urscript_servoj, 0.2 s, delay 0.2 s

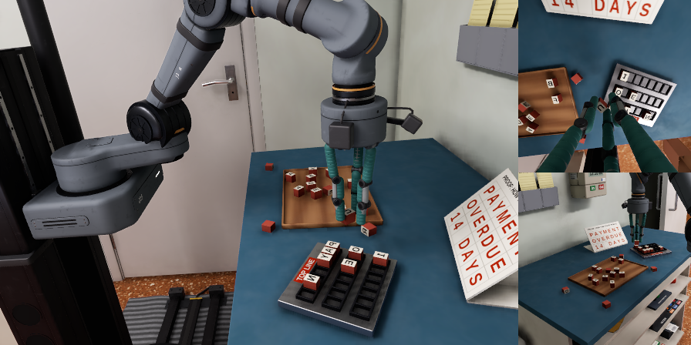R joints -15 42 33 82 -21 77 98, 579 -145 91, 0 1 -100, 53 -84 -1, 26. Torso joints 697. Base. Camera 457 -711 424, -6 92 -39, 100 2 -9
servoj([-0.2635, 0.7405, 0.5824, 1.4309, -0.3625, 1.3379, 1.7178])
rq_move(204)
set_torso([0.697])
set_base([0.000, 0.000, 0.0000])

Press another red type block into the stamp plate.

servoj([-0.2070, 0.8677, 0.6105, 1.3679, -0.3758, 1.3782, 2.1920])
rq_move(255)
set_base([0.000, 0.000, 0.0002])
